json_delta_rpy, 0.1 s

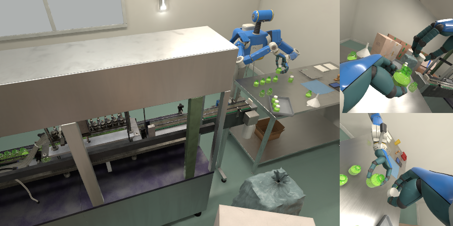R 552 -32 1172, 26 0 -97, 17 99 4, 26, tips 15 25 124, 21 66 126, 4 66 125. L 519 20 1085, 14 -93 -34, -99 -14 -1, 42, tips 16 -16 124, 22 -73 125, 5 -73 125. Base. Camera 2153 -1719 2236, -73 25 -63, 32 95 0

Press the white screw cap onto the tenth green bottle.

{"right": {"position": {"x": -9.1, "y": 8.4, "z": -1.8}, "rotation": {"roll": -0.4, "pitch": -0.5, "yaw": 0.9}, "grip": 0.11}, "left": {"position": {"x": 0.0, "y": -0.6, "z": -0.3}, "grip": 0.28}}
